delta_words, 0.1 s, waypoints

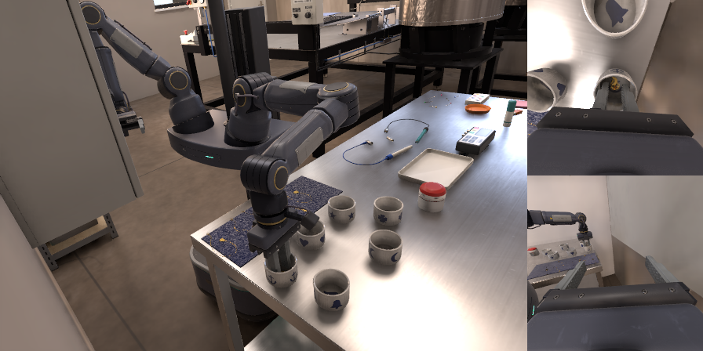R -476 341 964, 40 7 -91, -92 -2 -40, 110. L -20 520 530, 5 100 -4, -64 0 -77, 23. Camera 545, -5 49 87, 99 11 0

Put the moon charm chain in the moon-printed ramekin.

R right 0 tipaway 0 L down 2
